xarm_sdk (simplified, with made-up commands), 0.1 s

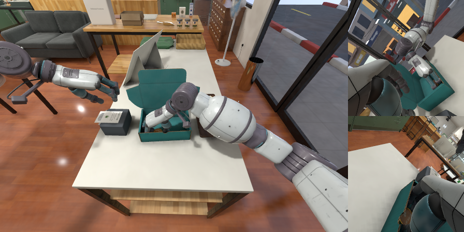R 618 74 835, 15 1 -99, -6 100 0, 38, tips 22 30 152, 31 90 155, 6 88 154. L 638 263 1026, 34 -22 -91, -8 96 -26, 40, tips 22 -28 153, 30 -88 155, 6 -88 154. Base. Head 0 47. Camera 221 -1 1373, 68 0 -73, 0 -100 0
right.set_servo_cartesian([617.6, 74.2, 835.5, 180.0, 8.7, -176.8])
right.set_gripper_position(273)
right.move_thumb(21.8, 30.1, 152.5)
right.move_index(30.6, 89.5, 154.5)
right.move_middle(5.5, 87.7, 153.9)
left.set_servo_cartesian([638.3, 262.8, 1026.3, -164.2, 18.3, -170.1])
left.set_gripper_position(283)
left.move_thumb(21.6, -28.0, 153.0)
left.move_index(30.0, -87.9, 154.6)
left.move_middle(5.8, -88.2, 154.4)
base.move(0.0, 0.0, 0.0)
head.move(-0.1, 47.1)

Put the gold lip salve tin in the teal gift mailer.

right.set_servo_cartesian([617.6, 73.3, 826.5, 179.9, 8.8, -176.9])
right.set_gripper_position(168)
right.move_thumb(23.8, 48.1, 148.5)
right.move_index(29.5, 75.5, 151.5)
right.move_middle(6.5, 82.7, 152.9)
left.set_servo_cartesian([638.3, 262.9, 1025.7, -164.1, 18.3, -170.1])
left.set_gripper_position(282)
left.move_thumb(21.8, -27.7, 153.1)
left.move_middle(5.8, -87.7, 154.4)
base.move(0.0, 0.1, 0.0)
head.move(-0.2, 47.1)
